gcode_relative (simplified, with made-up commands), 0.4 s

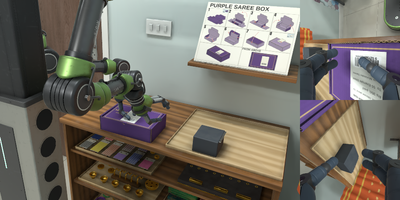R 353 -296 180, 74 -44 -51, 44 -25 86, 45, tips 0 -31 145, 12 30 146, -12 30 146. L 407 -119 102, -30 -64 -71, 10 72 -69, 38, tips 0 25 144, 12 -31 147, -12 -30 147. Base. Camera -649 -695 715, 83 38 -41, 42 -90 3

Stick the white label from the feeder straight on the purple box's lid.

T1 G91 G1 X-0.5 Y-0.5 Z0.4 A0.0 B0.0 C0.0 S44.4
T2 G91 G1 X35.2 Y-0.4 Z21.4 A0.0 B0.0 C0.0 S47.9
T2 M100 (thumb) 0.0 1.6 -0.3
